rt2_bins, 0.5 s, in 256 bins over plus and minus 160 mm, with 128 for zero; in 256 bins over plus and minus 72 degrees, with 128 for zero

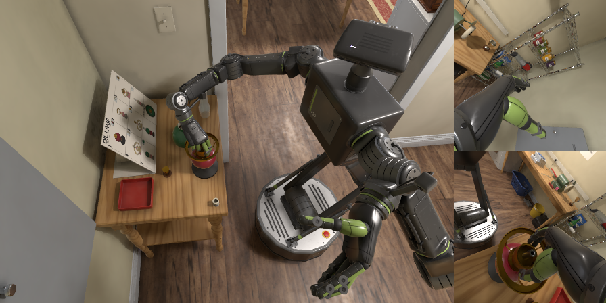R 501 -178 174, -1 0 -100, -34 94 0, 61, tips 15 9 124, 24 86 125, 6 86 125, -10 40 66, -21 39 59. L 440 443 678, 99 -13 3, -13 -92 38, 96, tips 15 12 123, 21 -106 124, 4 -106 125, -13 -107 122, -28 -104 102. Base. Camera 611 519 1195, -17 -52 -84, -95 33 -2

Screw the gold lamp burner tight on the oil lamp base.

0 127 128 125 129 128 137 149 128 132 128 128 123 128 128 123 128 128 128 128 128 128 127 128 128 128 128 128 128 0 128 128 128 128 128 128 128 128 128 128 128 128 128 128 128 128 128 128
